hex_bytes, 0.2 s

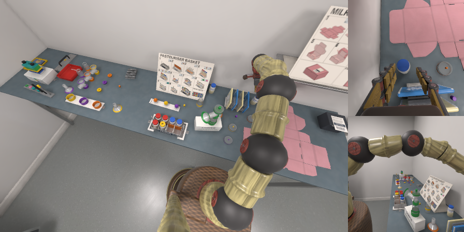R 624 766 598, 43 89 -15, -32 0 -95, 52. Base. Camera 895, 0 88 47, 100 0 0

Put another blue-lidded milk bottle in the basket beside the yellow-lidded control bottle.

8027D186C8008008009A3800800800
